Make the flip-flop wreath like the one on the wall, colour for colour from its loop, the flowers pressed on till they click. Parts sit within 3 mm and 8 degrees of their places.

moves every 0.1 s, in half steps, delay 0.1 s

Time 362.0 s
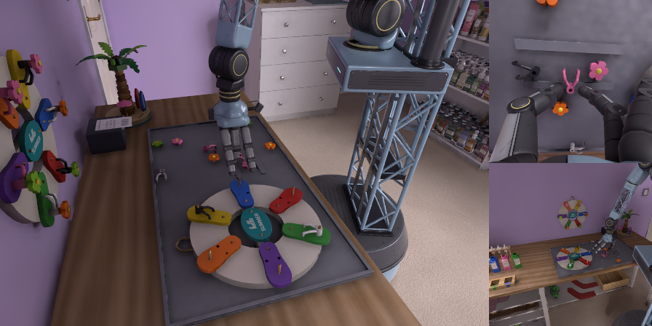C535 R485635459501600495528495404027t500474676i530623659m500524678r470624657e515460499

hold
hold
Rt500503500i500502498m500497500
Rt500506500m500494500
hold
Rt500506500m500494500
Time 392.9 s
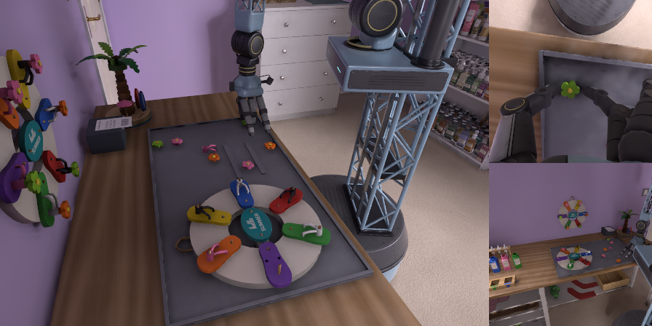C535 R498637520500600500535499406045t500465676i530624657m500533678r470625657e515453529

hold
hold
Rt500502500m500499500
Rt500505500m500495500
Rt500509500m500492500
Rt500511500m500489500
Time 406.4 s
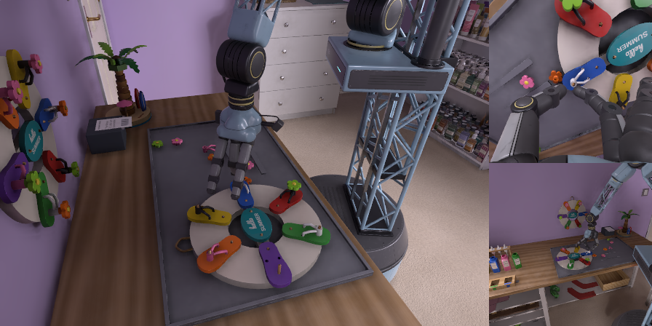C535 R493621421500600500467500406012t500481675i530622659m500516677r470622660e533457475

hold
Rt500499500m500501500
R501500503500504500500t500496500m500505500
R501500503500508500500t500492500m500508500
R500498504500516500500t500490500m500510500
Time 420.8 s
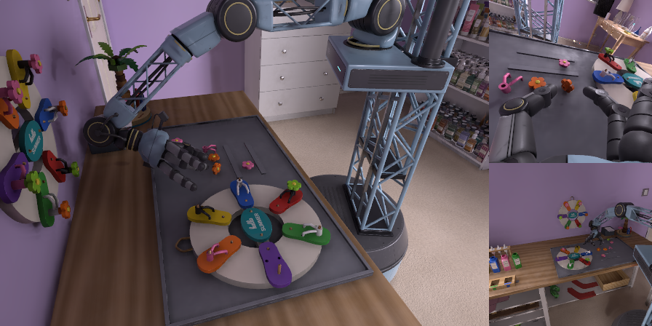C535 R464630442592538504513477403047t500464676i530624657m500534678r470624657e485539484

R508492501499500536500e538382463
R508494501499500536500e546388458
R507494503498500538500e553392458
R508494501498500538500e559402452
R508494501499498536500e566410453
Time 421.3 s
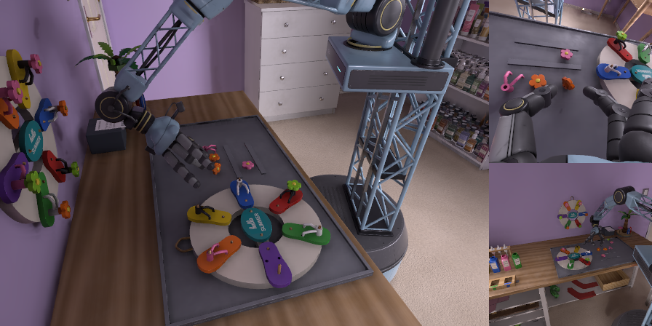C535 R466629442576565502519481404047t500464676i530624657m500534678r470624657e495510474

R511494500499498536500e568418453
R508494501498500538500e574422454
R511494500500500539500e579428451
R511496500501500537500e581438452
R511496500499498536500e575442461
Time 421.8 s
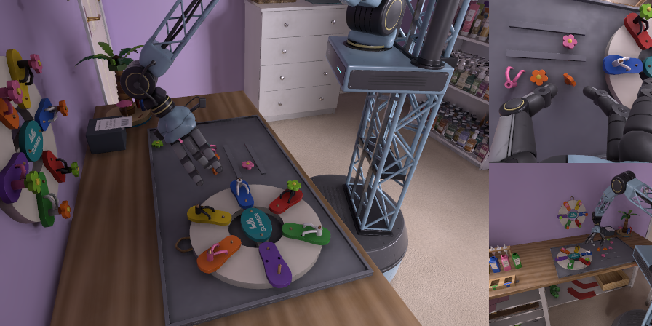C535 R467628442550586501524487404047t500464676i530624657m500534678r470624657e514488462

R510496502499498536500
R511496500499500536500
R511498500499500536500
R511498500501500537500
R511498500501500537500
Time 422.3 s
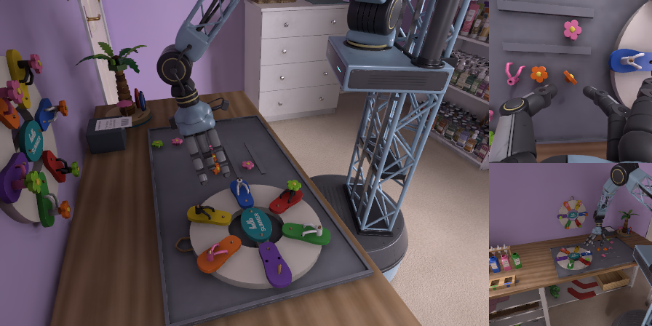C535 R469628442520598500527494404047t500464676i530624657m500534678r470624657e531474456

R511498500500498528500
R506498500501498515500
R500500500500500504500
hold
hold
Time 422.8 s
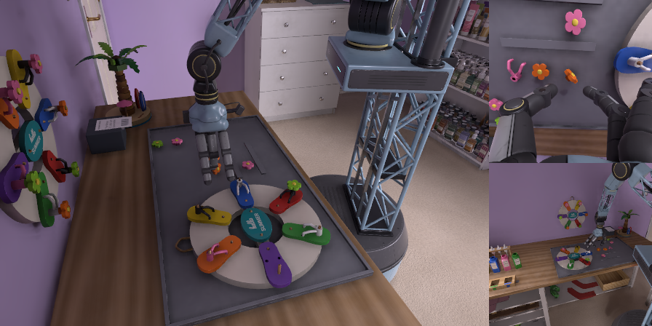C535 R470628442500600500528500404047t500464676i530624657m500534678r470624657e541467454

hold
hold
hold
R500500500500506500500
R501500503500514500500
R501500503500524500500
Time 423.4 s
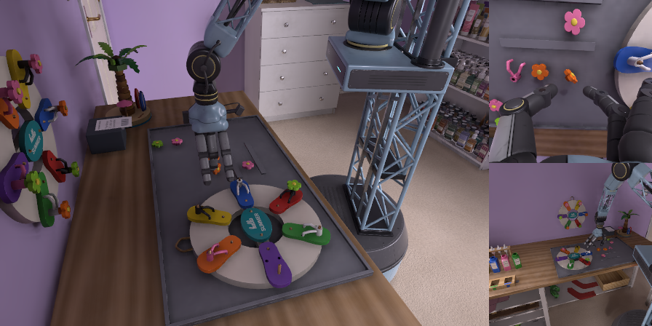C535 R470628442500600500526500404047t500464676i530624657m500534678r470624657e541468454

R501498503500536500500e507504492
R501498503500550500500
R501500503498562499500
R504500501498572499500
R503500503500580500500e525518469
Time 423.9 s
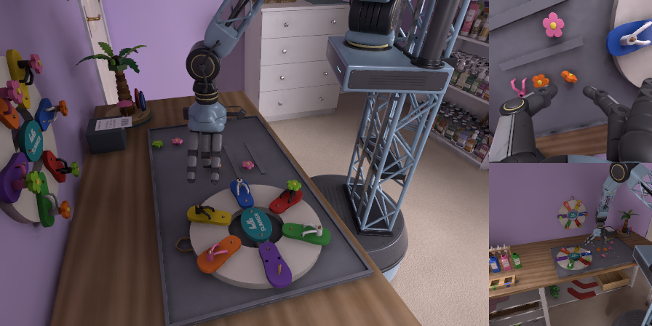C535 R471628443500600500488500401047t500464676i530624657m500534678r470624657e544469450

R502500505500584500500
R503500503500586500500
R503500503500586500500e526522467
R505500504501586498500
R502500505500586500500
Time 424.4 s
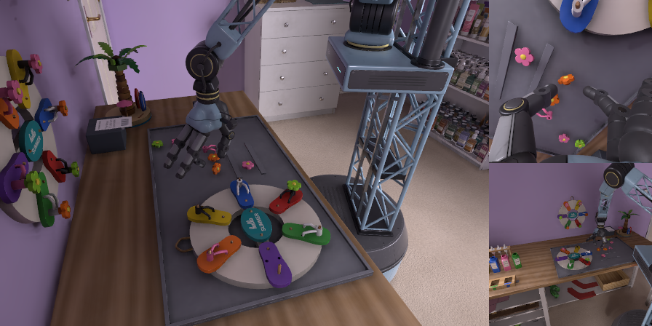C535 R471628444500600500421500439047t500464676i530624657m500534678r470624657e551475441

R501500503500580500500
R502500501500558500500e513516484
R499500502500534500500
R501500503500522500500
R502500501500520500500
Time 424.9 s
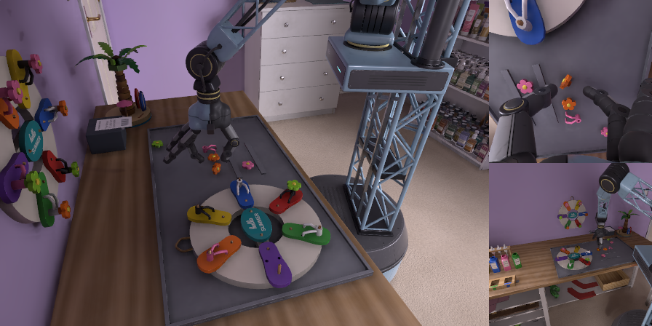C535 R472628444500600500400500496047t500464676i530624657m500534678r470624657e556480435

R502500501500520500500
R501500503500520500500e517524479
R500502504500522500500e539560449
R503504503501520498500e552590432
R502504505501514498500e551598436
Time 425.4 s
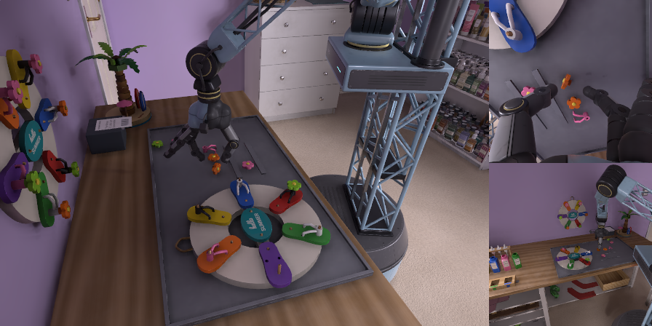C535 R472628445500600500401500516047t500464676i530624657m500534678r470624657e561487429

R500502506500510500500e545598445
R498498499499508502500e547596452
R499500497500508500500e543606457
R499502502500506500500e533616464
R498502506500504500500e531622469
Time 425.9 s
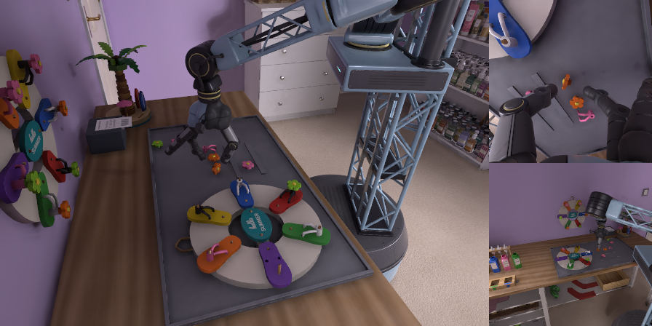C535 R472628445500600500403500526047t500464676i530624657m500534678r470624657e574513415

R501500498e533622476
R501500496e518588488
R501500498498500499500e506536496
Re496506500
hold
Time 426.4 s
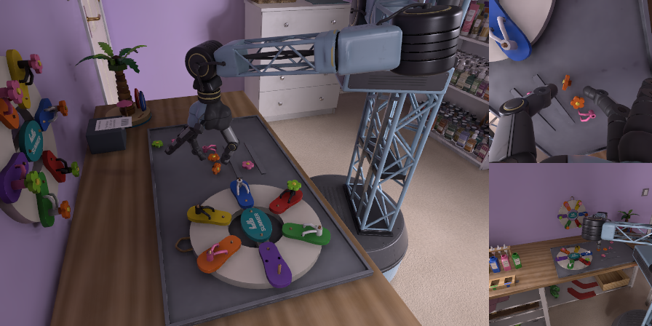C535 R472628444500600500404500528047t500464676i530624657m500534678r470624657e580537409

hold
hold
hold
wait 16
R496500488502488501500
R492500477502476501500
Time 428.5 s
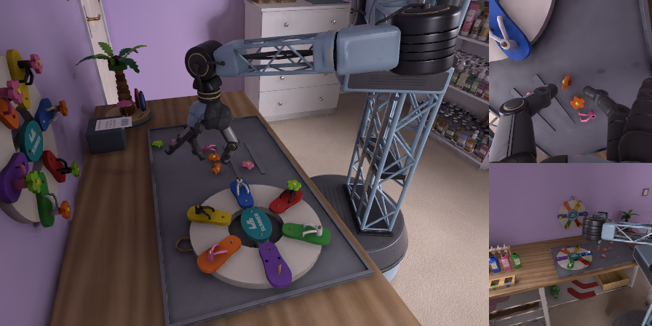C535 R472628445500600499404500528047t500464676i530624657m500534678r470624657e580538409

R494504483502482501500
R498510495500494500500
R500524500
R497532503
R491522507
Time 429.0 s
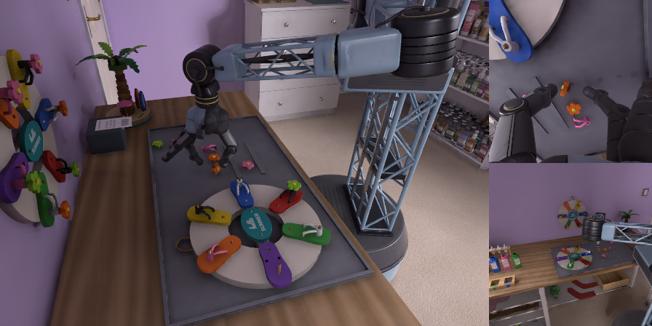C535 R471631442500600501401500517047t500464676i530624657m500534678r470624657e580539409

R483506511
R480498514e478508500
R480496514
R486496508
R495494502
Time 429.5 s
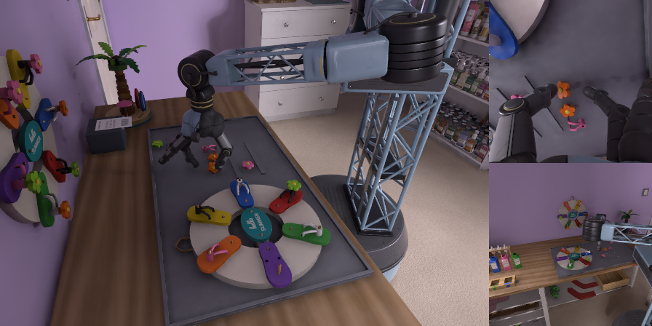C535 R467633444500600500401500517047t500464676i530624657m500534678r470624657e575541410

R500490500
R500480500
R500466500
R500456500
R500442500e506472500
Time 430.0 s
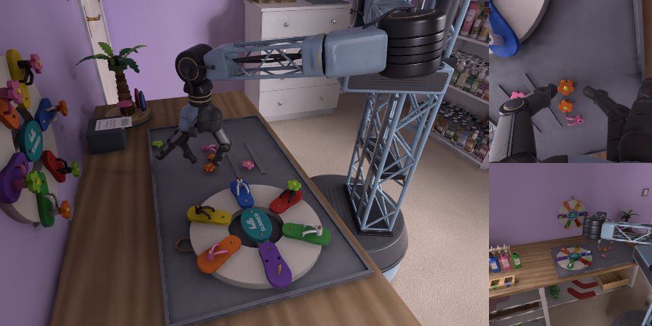C535 R466629444500600500401500517047t500464676i530624657m500534678r470624657e574538410

R499432502e504468501
R501426503e506462502
R499424502e507460503
R500426500
R500430500
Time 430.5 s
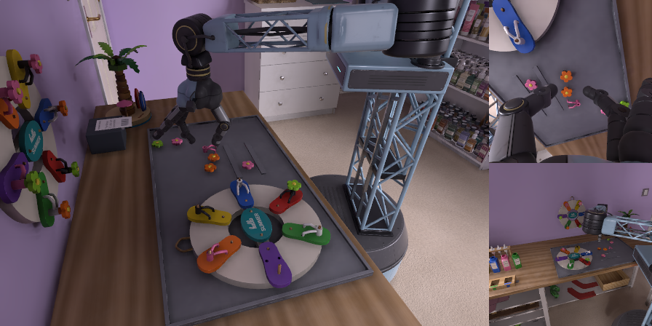C535 R466611445500600500401500517047t500464676i530624657m500534678r470624657e576529411

R502456501
hold
hold
hold
R499500502
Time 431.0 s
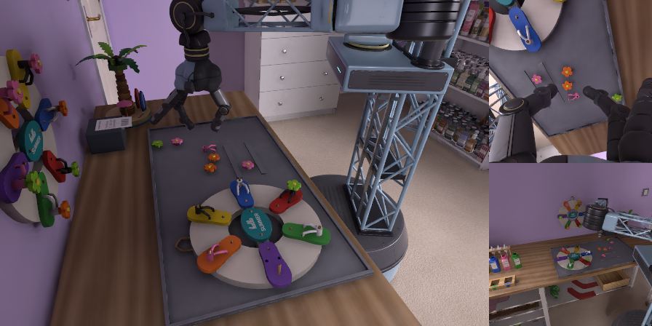C535 R466601444500600500401500517047t500464676i530624657m500534678r470624657e577523412

hold
R499500502500498500500
R499502502
R499502502497496501500
R497502501497496501500
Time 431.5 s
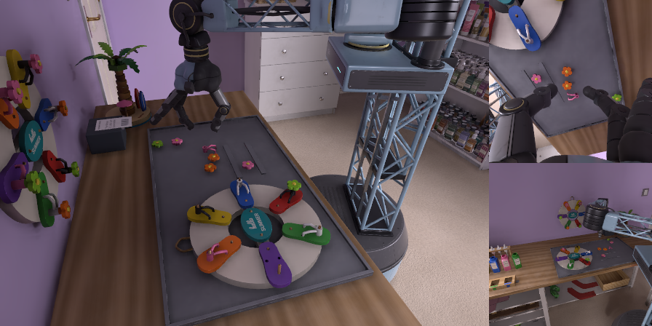C535 R466602445500600500401500516047t500464676i530624657m500534678r470624657e576523412

R499502502498494499500
R499502502496492499500
R497502501496492500500e492482505
R497502503496490500500
R499504502496490500500e492482505
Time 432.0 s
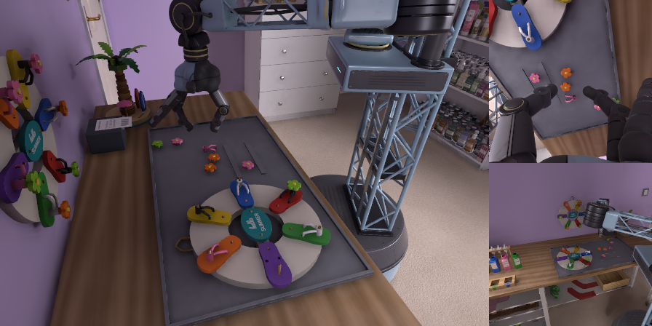C535 R465602445500600497400500509047t500464676i530624657m500534678r470624657e575521412

R499506502496488500500
R497506501496486500500e491478507
R495504502494486500500
R497504501494484500500e486476509
R497506501493484502500
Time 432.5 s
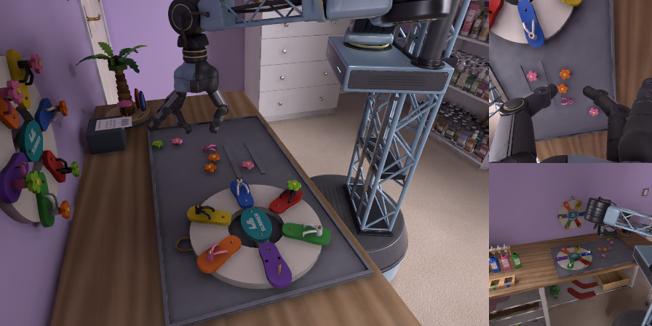C535 R465604445501600492400501497047t500464676i530624657m500534678r470624657e572516414

R497504501493482502500e490474509
R497506501493482502500e487468512
R498506499492480503500e486466514
R498506499490480503500
R498504499490478503500e486470514
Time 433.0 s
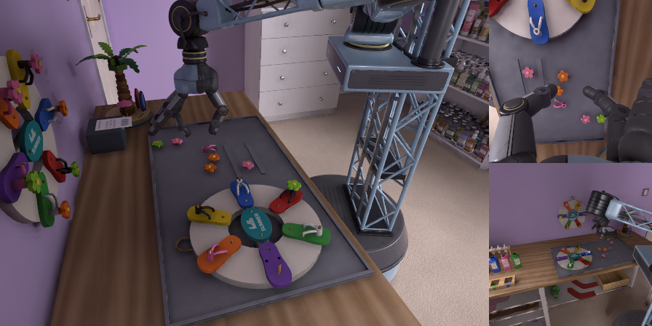C535 R464606445501599485402498479047t500464676i530624657m500534678r470624657e569509417

R498504499492478505500e485462518
R499504497492478505500e486462518
R500504496490476505500e484464519
R498506495489476506500e484464519
R500504494490474509500e485460522
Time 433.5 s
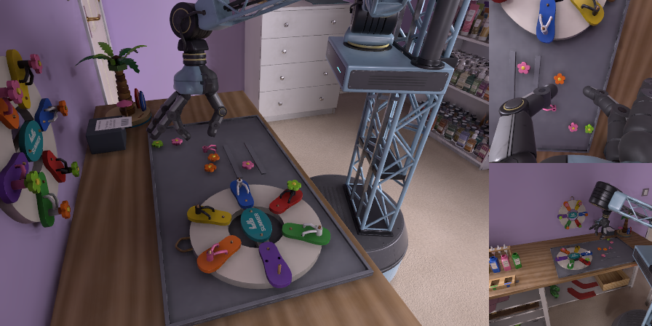C535 R463607444501597477409491459047t500464676i530624657m500534678r470624657e565500421

R500504494490474509500e482460523
R500506496490474509500e479462526
R498506495490474509500e478460528
R498508495489476511500e477460532
R498510495489476513500e476458534
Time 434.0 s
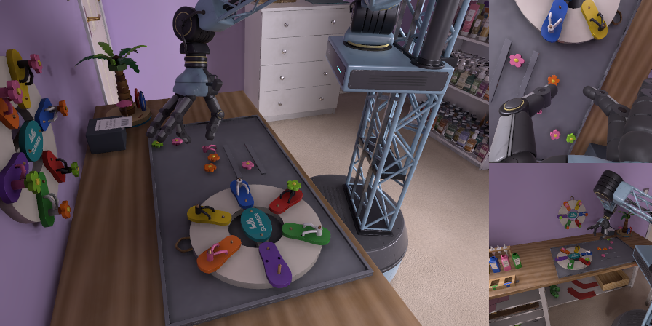C535 R463609442500595468423479439047t500464676i530624657m500534678r470624657e560489428

R497514497490476513500e473458537
R496518499490478513500e467458541
R496522500492480514500e461460545
R495526502492484514500e460462547
R497528503495488513500e460466549
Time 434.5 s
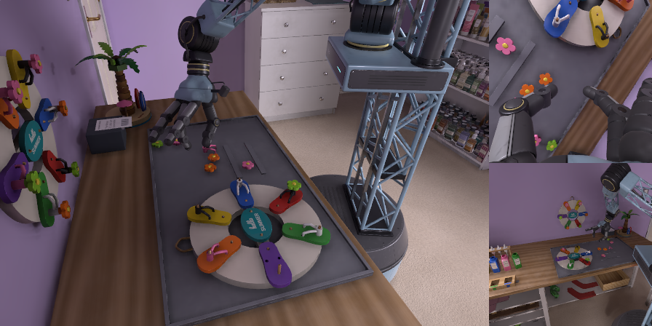C535 R462614441495591459441465427047t500464676i530624657m500534678r470624657e551479438

R496528505496492511500e462470548
R498526506498494510500e462472548
R498524506498494510500e464474548
R500520504500494511500e466474549
R501516503500494511500e470472550
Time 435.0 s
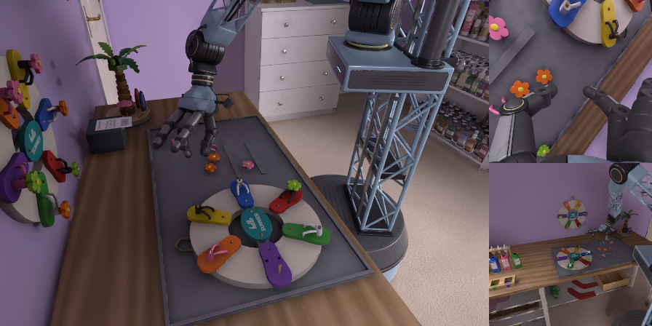C535 R461621442489589456451457424047t500464676i530624657m500534678r470624657e541471451

R502510501500494511500e471472553
R503508499500492511500e473474554
R503504499502492511500e475474553
R505498498503492510500e479472554
R505494498503492510500e481472555
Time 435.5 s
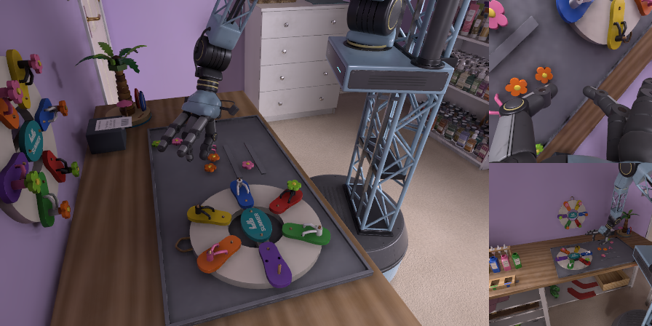C535 R462624441483588456461453421047t500464676i530624657m500534678r470624657e533464465

R505492498505492510500e485472556
R506488496505492510500e487474555
R508484497505490510500e489474556
R508480497506490511500e492472555
R507476498506490511500e496472554
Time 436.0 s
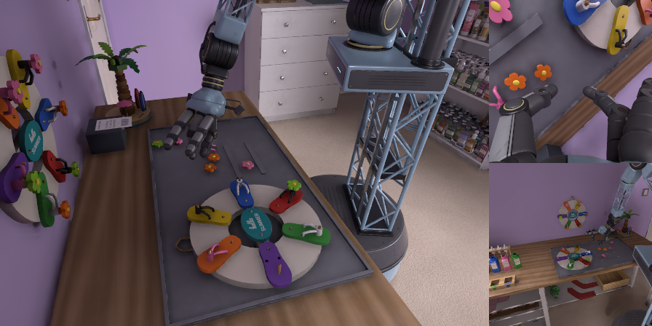C535 R463621440478588458472453416047t500464676i530624657m500534678r470624657e529457480

R507472498507490509500e498474555
R509472499507488509500e501476554
R509468499509488510500e503474553
R512468502509490510500e506474552
R511464504512492509500e508474550
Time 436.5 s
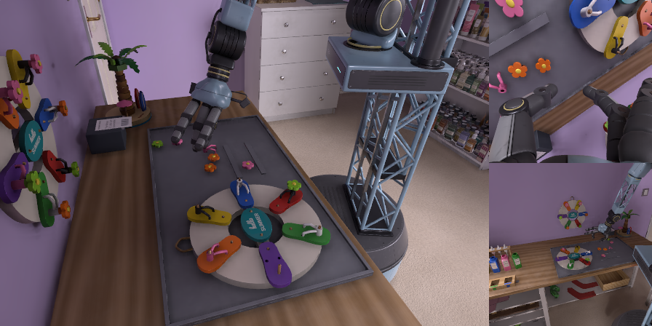C535 R465613440473589463485458410047t500464676i530624657m500534678r470624657e529450494

R512462507512496507500e511474549
R511464511512512502500e517476539
R508482518509538493500e517486511
R502500516502554488500e513496484
R500512511499558487500
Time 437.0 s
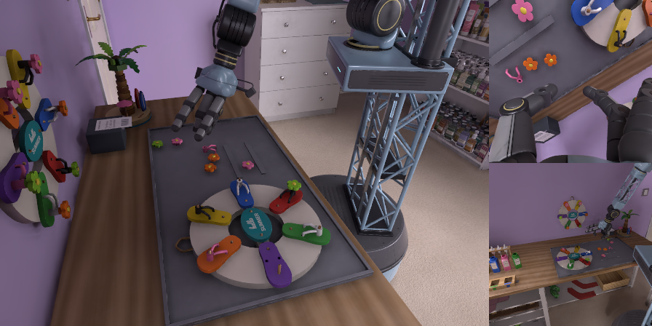C535 R468606443468592476472466410047t500464676i530624657m500534678r470624657e533443503

R498516510498554489500
R498516510497550492500
R499514508496548494500
R499510504496546494500
R498508506495544496500
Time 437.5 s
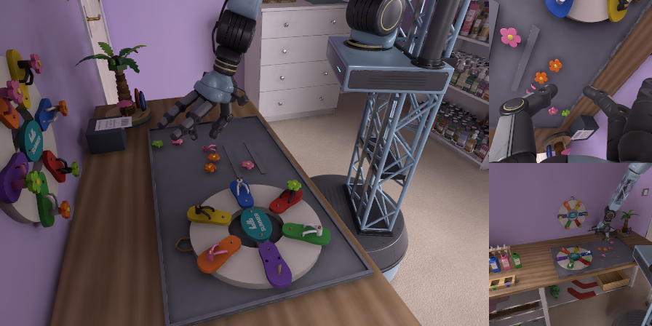C535 R467610446468594488430468436047t500464676i530624657m500534678r470624657e535445494

R497508507495542496500
R500508504494540498500
R499506504496540499500
R499504502496540499500
R499504502496538499500
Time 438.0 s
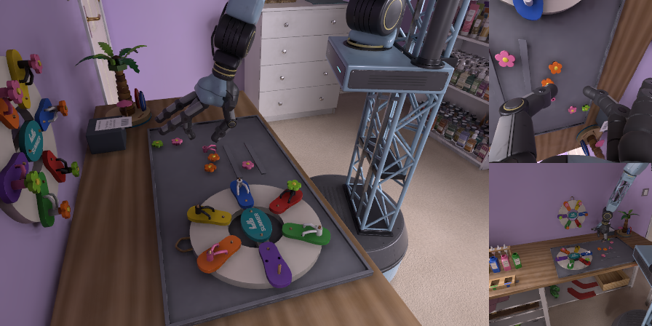C535 R467612448468595497410469469047t500464676i530624657m500534678r470624657e538447486

R499504502496536500500
R500502500496534500500
R502500501496532500500
R499500502496530500500
R500500500497528503500
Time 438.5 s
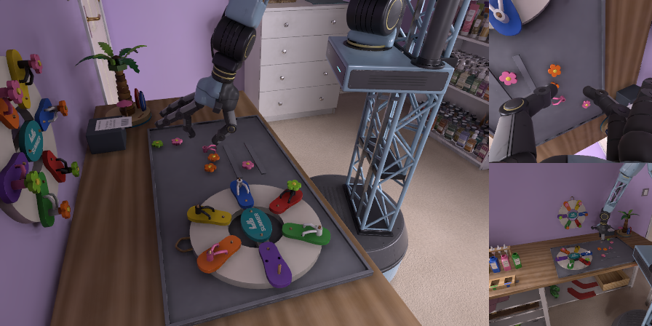C535 R467612448468595503405468502047t500464676i530624657m500534678r470624657e541448479

R501500498497528503500
R503498497495526502500
R500498500496524500500e518504477
R500498500497522501500
R501498496497520503500
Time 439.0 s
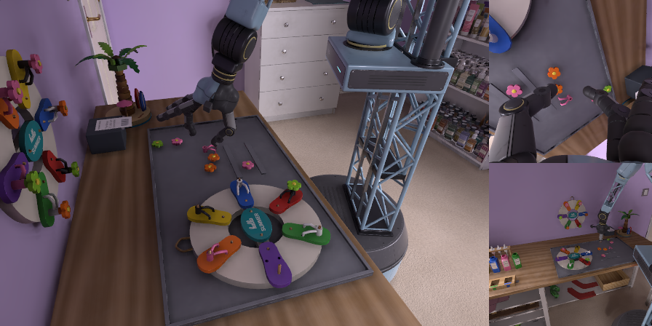C535 R467612448468595507409468526047t500464676i530624657m500534678r470624657e545450473

R501498498497518503500
R500498500497516501500
R501498498497516501500
R501498498497514501500
R501498498499512502500
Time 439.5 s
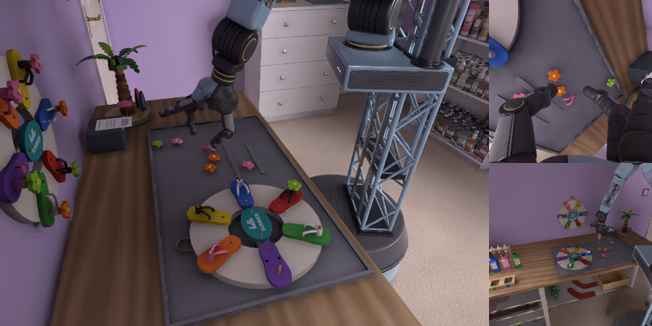C535 R467612447468594509415467542047t500464676i530624657m500534678r470624657e548450469

R500500500499510502500
R501500498497508501500
R501498498
R500498500500504500500
hold
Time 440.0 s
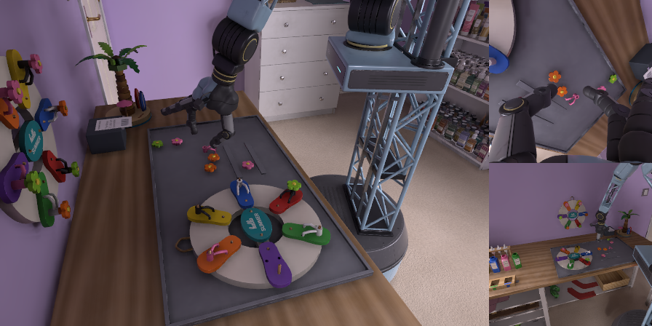C535 R467611447468594510419467548047t500464676i530624657m500534678r470624657e550451467

hold
hold
hold
hold
R500500500497500497500t500501500m500498500
R500500500497500492500t500504499i500498502m500494499r500497503
